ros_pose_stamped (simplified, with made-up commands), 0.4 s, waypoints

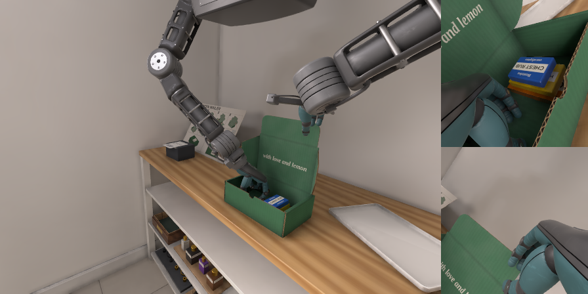R 43 -179 1078, 50 24 -83, 77 32 55, 22, tips 15 29 124, 21 65 125, 4 68 125, -12 68 122. L 32 -32 797, 0 -1 -100, -81 59 0, 30, tips 12 -23 124, 23 -67 125, 6 -68 125, -10 -41 65. Base. Camera -508 -445 1185, 65 71 -29, 74 -67 3
right_pose: {position: {x: 0.0427, y: -0.1787, z: 1.0778}, orientation: {x: 0.525, y: 0.800, z: 0.249, w: 0.147}}
right_gripper: {position: 0.0219}
right_thumb: {thumb_x: 0.0154, thumb_y: 0.0294, thumb_z: 0.1239}
right_index: {index_x: 0.0207, index_y: 0.0649, index_z: 0.1252}
right_middle: {middle_x: 0.0042, middle_y: 0.0677, middle_z: 0.1251}
right_ring: {ring_x: -0.0123, ring_y: 0.0681, ring_z: 0.1216}
left_pose: {position: {x: 0.0324, y: -0.0322, z: 0.7972}, orientation: {x: 0.451, y: -0.892, z: 0.003, w: 0.003}}
left_gripper: {position: 0.0299}
left_thumb: {thumb_x: 0.0122, thumb_y: -0.0230, thumb_z: 0.1238}
left_index: {index_x: 0.0231, index_y: -0.0673, index_z: 0.1252}
left_middle: {middle_x: 0.0060, middle_y: -0.0684, middle_z: 0.1250}
left_ring: {ring_x: -0.0100, ring_y: -0.0405, ring_z: 0.0649}
base: {forward: 0.0000, left: 0.0000, turn_left: 0.000}

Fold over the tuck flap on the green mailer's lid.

right_pose: {position: {x: 0.0769, y: -0.1538, z: 1.0901}, orientation: {x: 0.617, y: 0.746, z: 0.230, w: 0.100}}
right_gripper: {position: 0.0257}
right_thumb: {thumb_x: 0.0147, thumb_y: 0.0267, thumb_z: 0.1243}
right_index: {index_x: 0.0207, index_y: 0.0670, index_z: 0.1251}
right_middle: {middle_x: 0.0041, middle_y: 0.0679, middle_z: 0.1246}
right_ring: {ring_x: -0.0124, ring_y: 0.0682, ring_z: 0.1217}
left_pose: {position: {x: 0.0338, y: -0.0296, z: 0.7902}, orientation: {x: 0.454, y: -0.891, z: 0.010, w: -0.005}}
left_thumb: {thumb_x: 0.0152, thumb_y: -0.0249, thumb_z: 0.1247}
left_index: {index_x: 0.0232, index_y: -0.0694, index_z: 0.1257}
left_middle: {middle_x: 0.0060, middle_y: -0.0686, middle_z: 0.1252}
left_ring: {ring_x: -0.0100, ring_y: -0.0404, ring_z: 0.0642}
base: {forward: -0.0001, left: -0.0001, turn_left: 0.000}
